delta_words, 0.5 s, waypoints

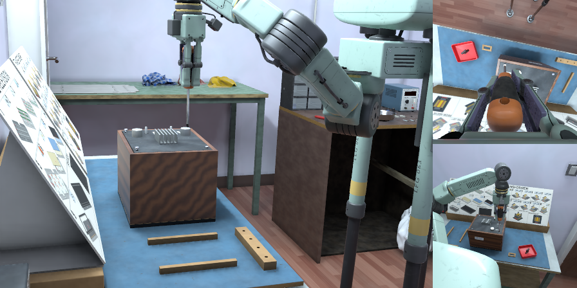R -64 142 1249, 0 100 0, 46 0 -89, 28. Base. Camera 441, 1 24 97, 100 -4 0

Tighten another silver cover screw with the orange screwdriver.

R down 1 away 1 cw 45 close 28 B500500500
